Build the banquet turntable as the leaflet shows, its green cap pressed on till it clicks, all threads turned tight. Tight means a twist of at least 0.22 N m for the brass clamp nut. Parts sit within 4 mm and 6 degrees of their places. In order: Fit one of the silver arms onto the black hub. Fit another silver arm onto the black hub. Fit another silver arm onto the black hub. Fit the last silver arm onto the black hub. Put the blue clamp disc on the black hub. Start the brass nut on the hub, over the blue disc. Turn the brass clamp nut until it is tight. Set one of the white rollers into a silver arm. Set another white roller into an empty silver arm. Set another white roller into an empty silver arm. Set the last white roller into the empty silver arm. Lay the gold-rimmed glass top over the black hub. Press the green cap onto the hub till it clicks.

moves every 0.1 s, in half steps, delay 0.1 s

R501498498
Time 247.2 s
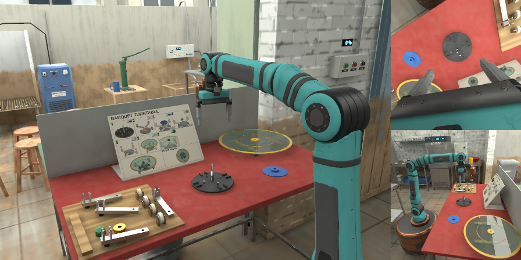C517 R520583552500600500405500468110

E510505
E534519
E568537
E600555
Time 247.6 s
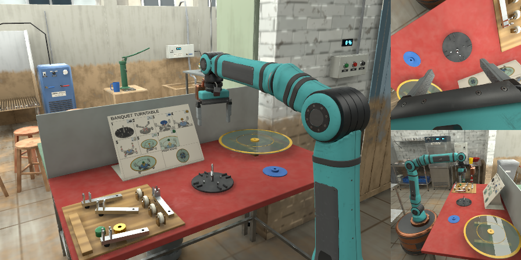C517 R520583552500600500405500468110

E622567
E627571
E615564
E587548
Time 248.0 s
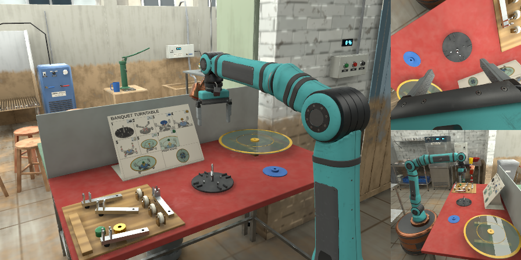C517 R520583552500600500405500468110

hold
hold
hold
hold
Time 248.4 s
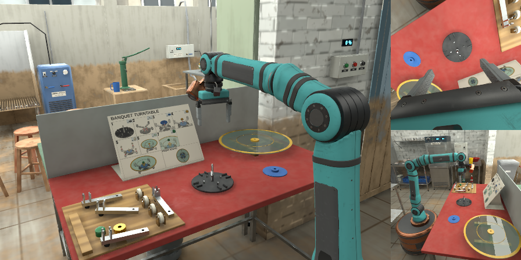C517 R520583552500600500405500468110

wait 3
E495501
E474503
E442507
E407510
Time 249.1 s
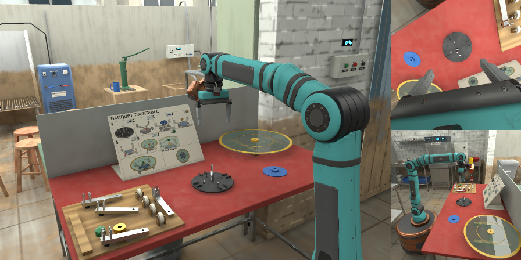C517 R520583552500600500405500468110

E381513
E371514
E380514
E405511
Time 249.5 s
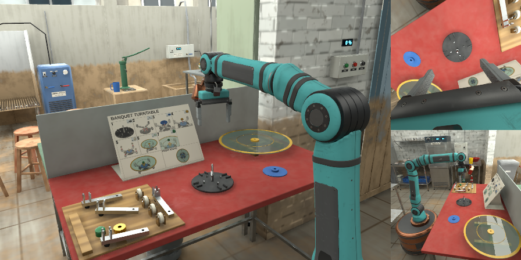C517 R520583552500600500405500468110

E442507
hold
hold
hold
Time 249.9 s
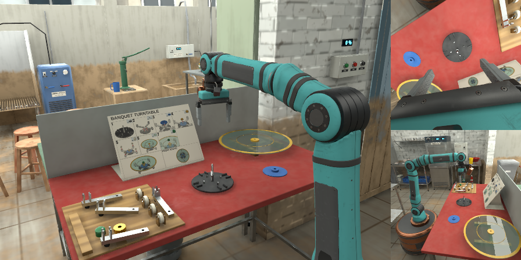C517 R520583552500600500405500468110

hold
hold
hold
R489502494502504501460
R470510488506510502460
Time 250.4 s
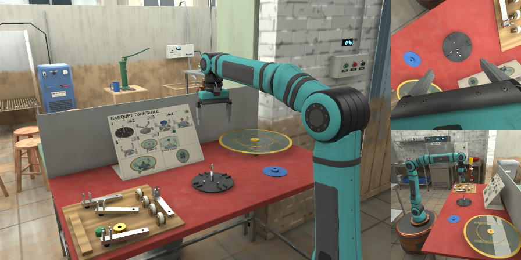C517 R520583552500600500405500468107

R437522479511522504460
R409534469516532503463
R387544464520540503500
R376548460522542503500
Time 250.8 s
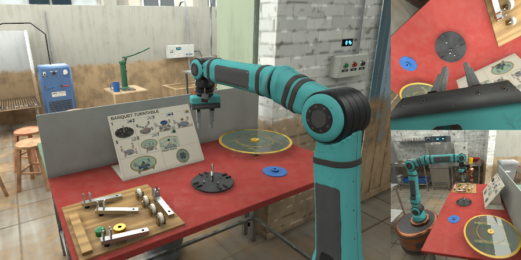C517 R508588549499600507402501482037

R371550458522544503500
R371548457522544502500
R373550457522546500500
R372550458524546499500
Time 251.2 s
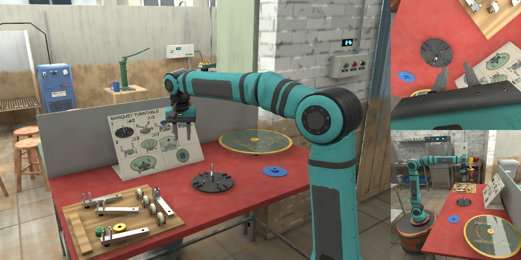C517 R486597542502598520400501508037

R374550456524546497500
R374548457521544494500
R377548456521544492500
R376548458520544491500
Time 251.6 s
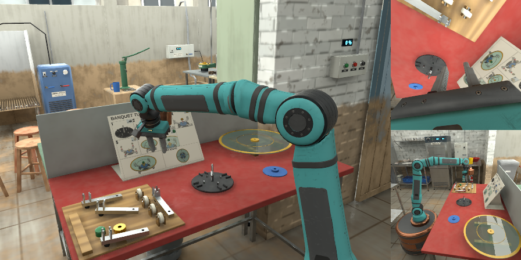C517 R463606534512594531406501535037

R378550455520546492500
R378548456520546490500
R378548454518546487500
R379548452517546486500
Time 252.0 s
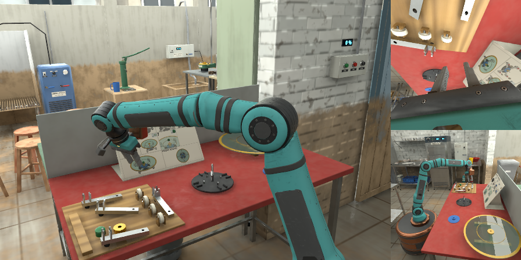C517 R441615527528589537420500560037

R380548452516546485500
R383548453513544485500
R397550458511538486500
R417550465507530488500
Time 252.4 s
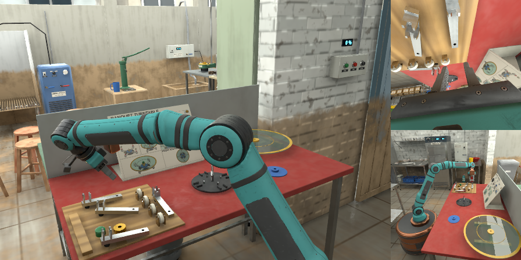C517 R419624519545582535439500579037

R454538479506520492500
R481524489
R498510496
hold
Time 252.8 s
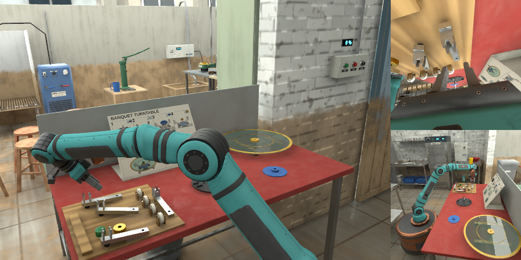C517 R411631515553578533448500586037

hold
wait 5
R503496499
R505494499
hold
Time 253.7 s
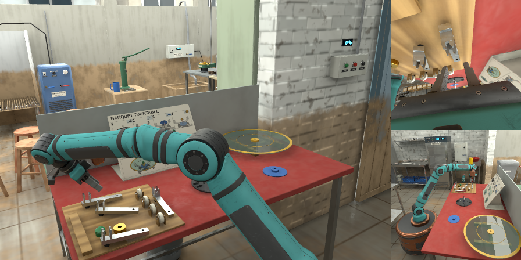C517 R411631515553578532448500586037

hold
hold
R503496499
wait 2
R501512498
R501530498
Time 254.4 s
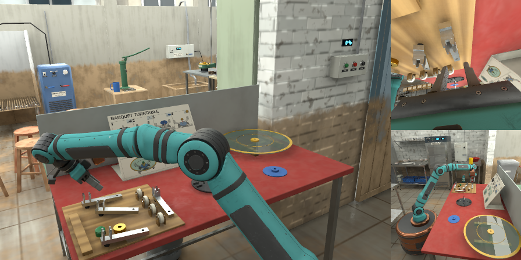C517 R411631515553578532448500586037

R500556500
R500570500
R500564500
R503544499
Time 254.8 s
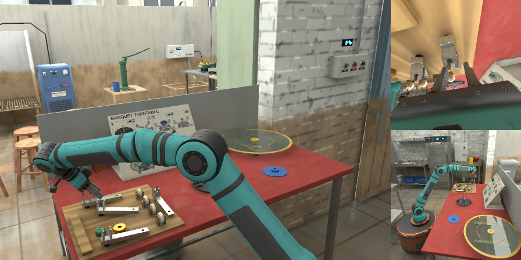C517 R411641515553578532448500586037

R503520499
hold
hold
R501496498499500502472
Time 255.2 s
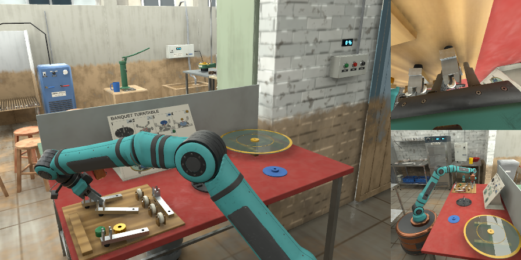C517 R411645515553578532448500586037

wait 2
R503496499500500500500
R503494499
R503486499
R503472499
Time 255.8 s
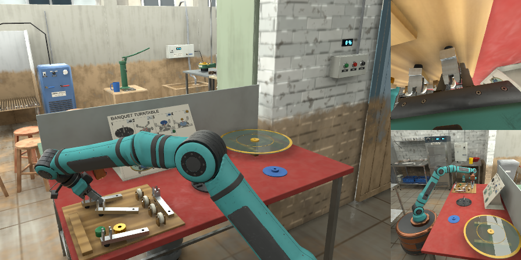C517 R411645515553579532448500586022

R503452499
R503438499
R501436498
R501448498
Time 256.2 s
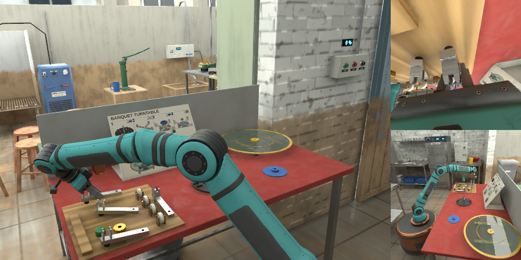C517 R411639515553579532448500586022

R501468498
hold
hold
hold
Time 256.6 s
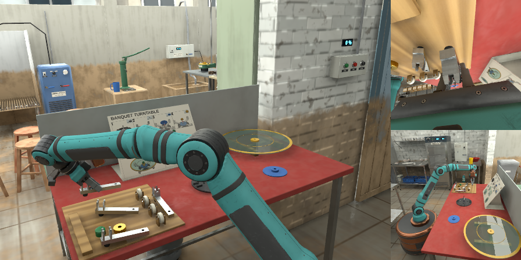C517 R411633515553579532448500586022

R518494501500494500500
R539490505501488498500
R575480511501474498500
R605472515501462498500
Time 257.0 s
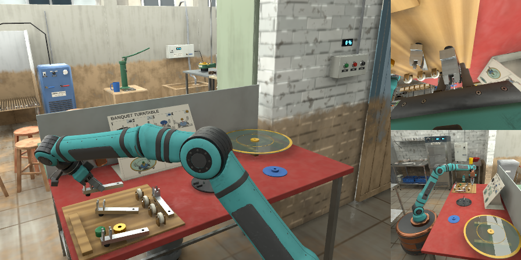C517 R414632516552578534445500583022

R630470520501454498500
R641470523503450500500
R645474523504448498500
R645476521504446499500
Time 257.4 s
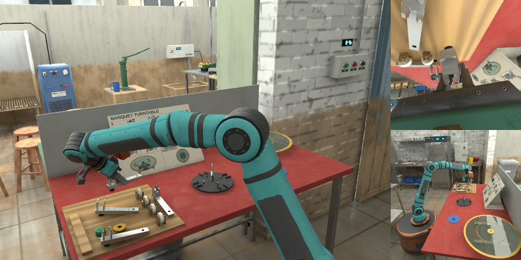C517 R436628520541577548424500565022

R646480520503446498500
R646484521503446498500
R646488521504446498500
R645492521504446500500
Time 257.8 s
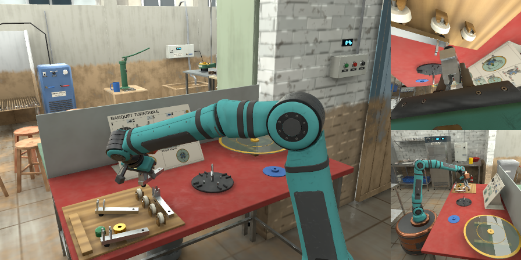C517 R461626524524576561407500537022

R644496520503446501500
R645502519502446500500
R645508516504446499500
R644514516504448500500
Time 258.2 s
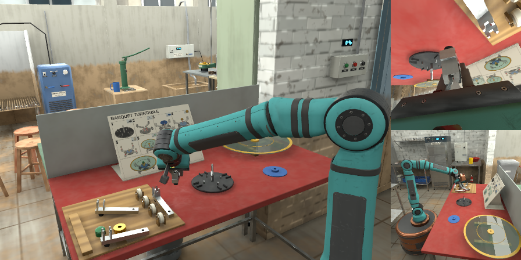C517 R486626528503575566400500504022

R640518516504448502500
R635522515504450502500
R617520513504456501500
R599518510504464501500
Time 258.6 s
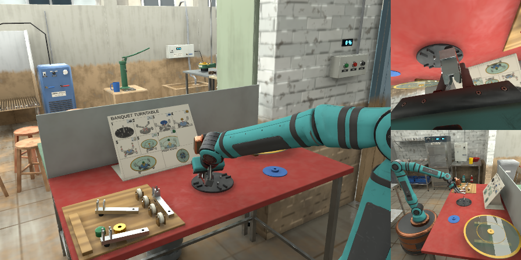C517 R510630531481574565404499473022

R582516507503470499500
R574520507503474499500
R567536505503476499500
R557546505502480501500
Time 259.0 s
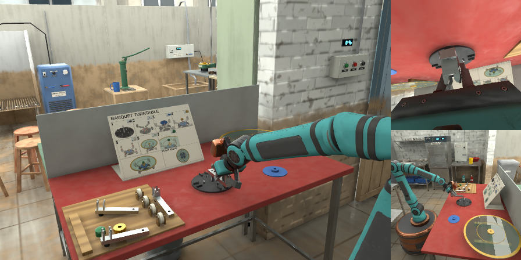C517 R525634532469573562410500456022

R535542502
R516528500501494498500
R503512499501498498500
hold
